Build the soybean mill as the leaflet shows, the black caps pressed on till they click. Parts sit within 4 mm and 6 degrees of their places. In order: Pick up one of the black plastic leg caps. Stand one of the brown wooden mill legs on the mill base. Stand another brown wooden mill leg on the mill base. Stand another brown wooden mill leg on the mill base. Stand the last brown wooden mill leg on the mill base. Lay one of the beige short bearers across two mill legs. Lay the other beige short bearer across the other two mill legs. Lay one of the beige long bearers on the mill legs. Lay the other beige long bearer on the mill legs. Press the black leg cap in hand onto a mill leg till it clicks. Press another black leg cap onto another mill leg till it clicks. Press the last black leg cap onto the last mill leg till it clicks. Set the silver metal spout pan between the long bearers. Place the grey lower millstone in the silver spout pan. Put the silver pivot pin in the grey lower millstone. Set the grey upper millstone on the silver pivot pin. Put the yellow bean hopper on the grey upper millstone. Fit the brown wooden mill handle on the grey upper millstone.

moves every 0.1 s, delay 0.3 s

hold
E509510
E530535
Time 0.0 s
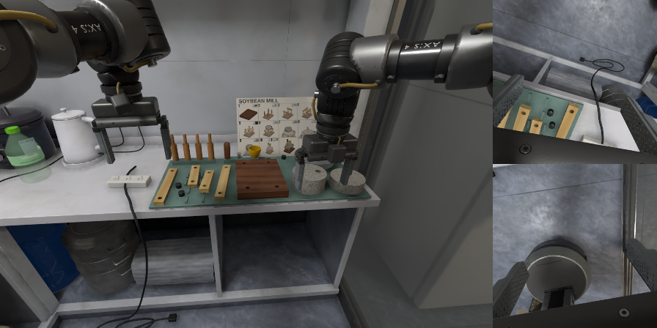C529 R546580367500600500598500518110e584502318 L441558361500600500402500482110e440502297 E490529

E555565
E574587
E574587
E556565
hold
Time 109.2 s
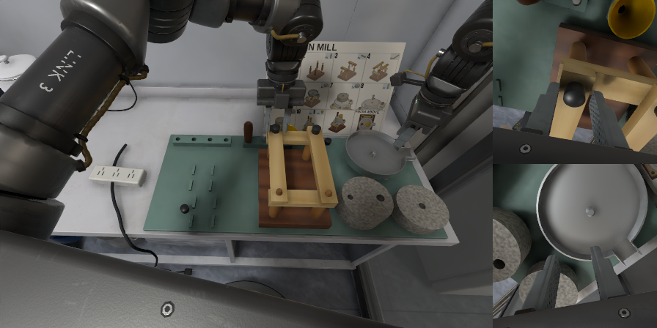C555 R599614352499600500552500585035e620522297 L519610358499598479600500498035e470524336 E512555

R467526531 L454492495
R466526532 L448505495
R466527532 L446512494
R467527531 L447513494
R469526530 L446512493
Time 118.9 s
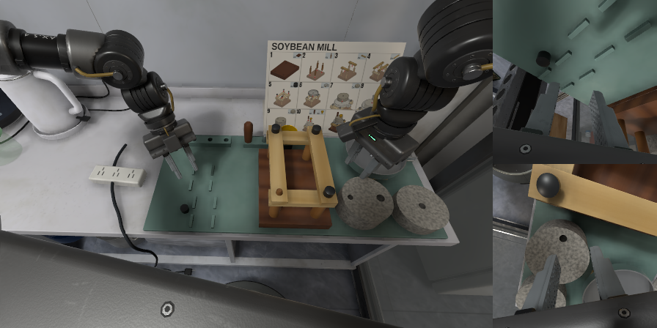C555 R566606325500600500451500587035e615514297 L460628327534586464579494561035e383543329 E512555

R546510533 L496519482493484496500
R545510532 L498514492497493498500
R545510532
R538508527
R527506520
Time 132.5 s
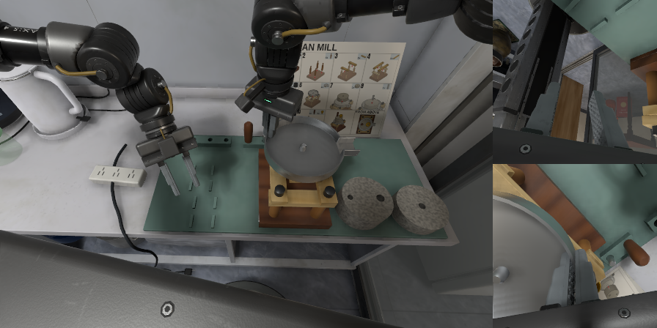C555 R514602346502600499414502551004e561512312 L467611311531576444587500548035e387537330 E512555

hold
hold
R501500499
R501502498500501500500
R501504498500502501500
R502504498500501501500
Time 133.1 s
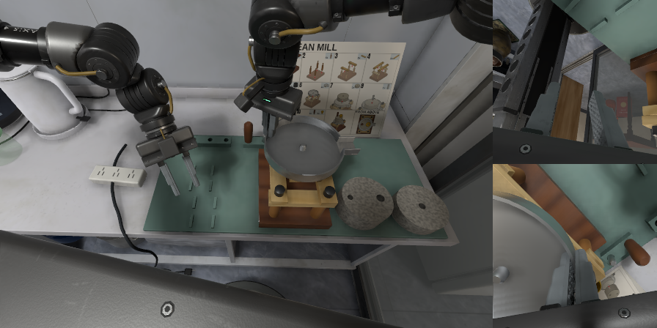C555 R514602346502600498414503551004e560512312 L467611311531576444587500548035e387537330 E512555

R502504499
R501504499
R500504499
R500505499500500499500
R500506499
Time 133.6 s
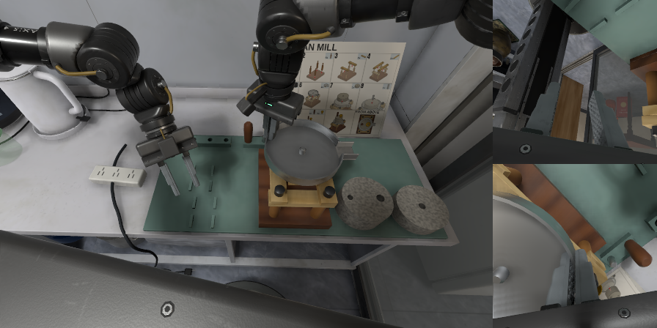C555 R514605346500600499415500553004e562514313 L467611311531576444587500548035e387537330 E512555

R501505499
R501504499
R500504499
R500504499
R500505499
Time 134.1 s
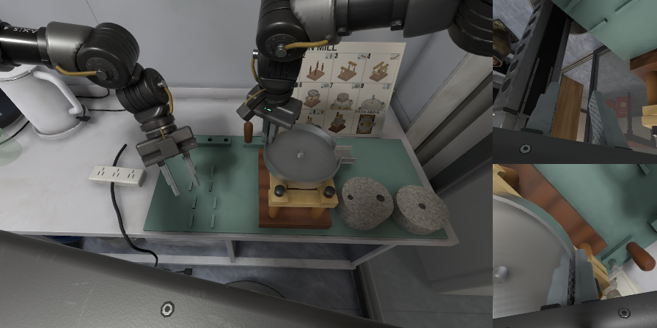C555 R514608346500600500415500553004e563517314 L467611311531576444587500548035e387537330 E512555

R501505499
hold
hold
hold
hold
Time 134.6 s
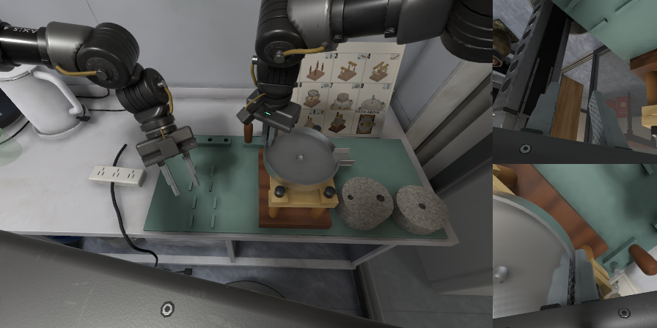C555 R514611346500600499415501553004e562518314 L467611311531576444587500548035e387537330 E512555

R500498500499500499500
hold
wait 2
R500500499500500500511
hold
hold
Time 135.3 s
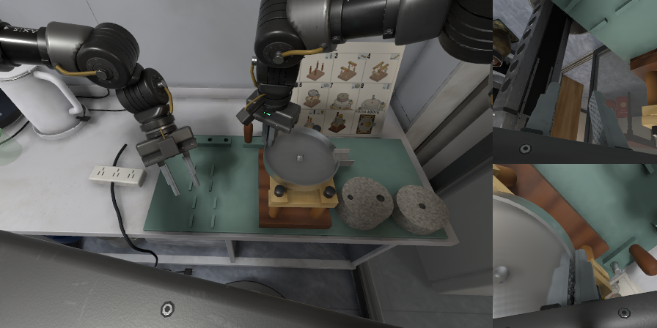C555 R514611346500600499415501553004e562518314 L467611311531576444587500548035e387537330 E512555

hold
R501499500 L500500500500500500504
R501491500501500501500 L505498507501498501500
R501482499501502501519 L512495516502494502512
R503476500500513501500 L521492528503490504500
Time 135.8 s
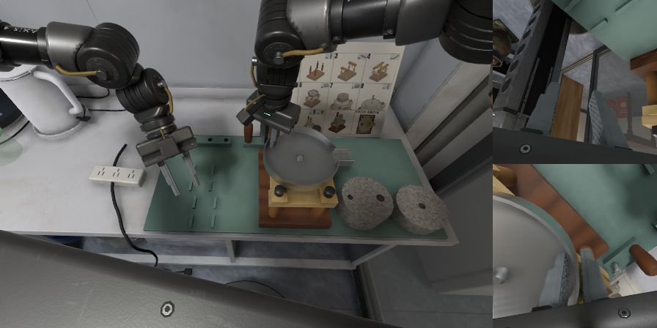C555 R514611346500600499415501553015e562518314 L467611311531576444587500548035e387537331 E512555

R506475503499527502522 L528490537504487505507
R511479507499535503500 L531489542505486505500
R517485511499538503521 L532488544505486506508e529486512
R522491514499538502500e518496497 L533488545505485506500e532484511
R525493517499538502522e518495496 L532488544506485506507
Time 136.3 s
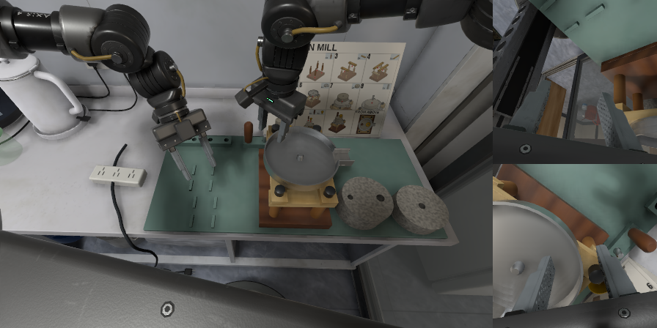C555 R516601347497600500435498576051e568514313 L477607326535581453578502562054e395534335 E512555

R526494517499538503500e519500498 L531488544506485505500
R526494517499538503520e521504499 L531487544506485505507
R527495517499537502500e517501498 L531488545505485505500
R525496517499535502506e514499497 L532488545505485506507
R518500512499527502500e511502499 L530488543505486505500
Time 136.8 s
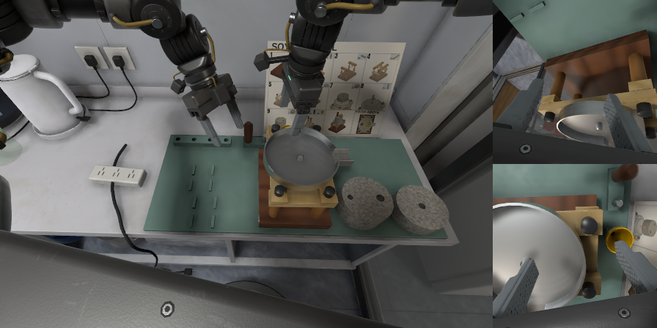C555 R528597355493600502496498600101e577514312 L493601348536588470559503580076e412526340 E512555

R512505507500517501500 L528488541506486505500
R506506503500508500500 L521495531505489504500
L514503521503493503500
L506506510
L501504504501499500503
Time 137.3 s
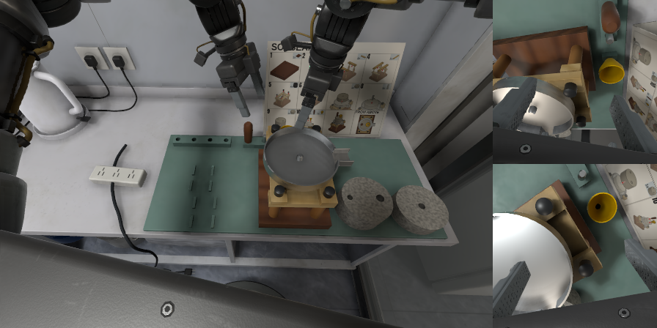C555 R536598360491600504536500593107e582516312 L507596368534593485539501592083e432521342 E512555

hold
L500500499
hold
R500500500
hold
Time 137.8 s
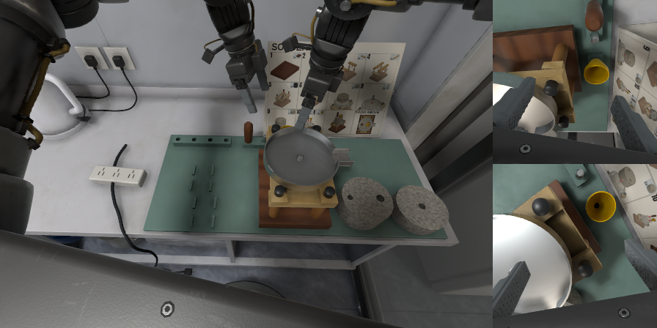C555 R536598360491600504536500593107e582516312 L508597371533593487536500593086e435522342 E512555

hold
hold
B500500495
B500500485
B500500472
R503500500 B500500460
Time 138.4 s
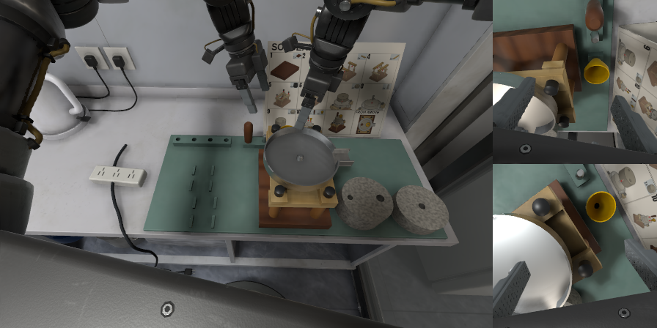C555 R536598360492600504536500593107e582516312 L508597371533593487536500593086e435522342 E512555

L503499499 B500500450
R502500499 B500500440
L502499500 B500500433
B500500429
R501499499 B500500425
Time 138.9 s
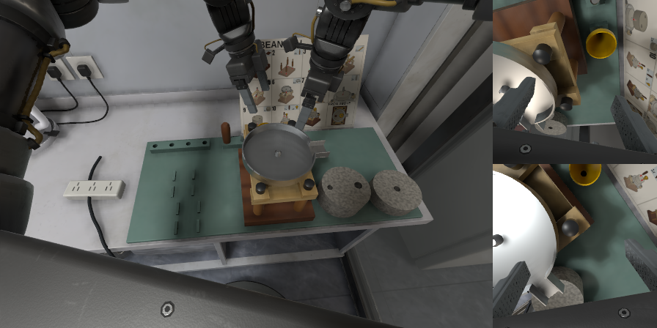C555 R537598360492600504536500593107e582516312 L509597371533593487536500593086e435522342 E512555

B500500423
L501500499 B500500424
B500500428
R499500500 B500500431
B500500439
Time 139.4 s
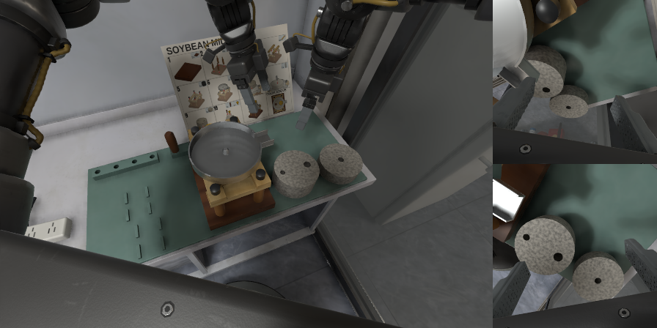C555 R537598360491600504536500593107e582516312 L509597371533594487536500593086e435522342 E512555

B500500449
L498500500 B500500458
R498499500 B500500469
L498499500 B500500482
R497500500 L497499500
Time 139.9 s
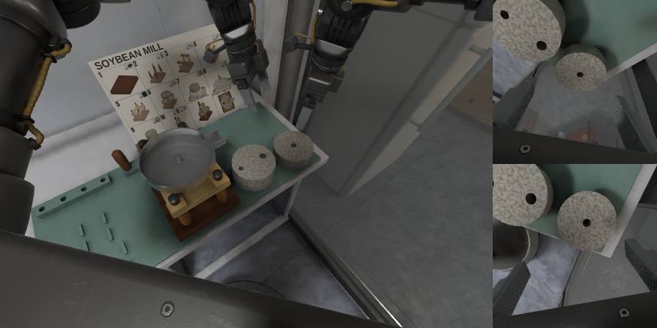C555 R536598360491600504536500593107e582516312 L509597371533594487536500593086e435522342 E512555

hold
R498500500 L498500500
hold
hold
hold
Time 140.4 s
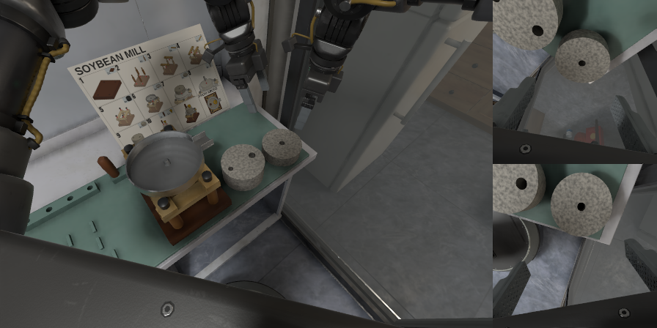C555 R536598360491600504536500593107e582516312 L508597371533593487536500593086e435522342 E512555

hold
R501512501 L501512501
R504526503 L504527503
R507542505 L507543505
R509551507 L509552507
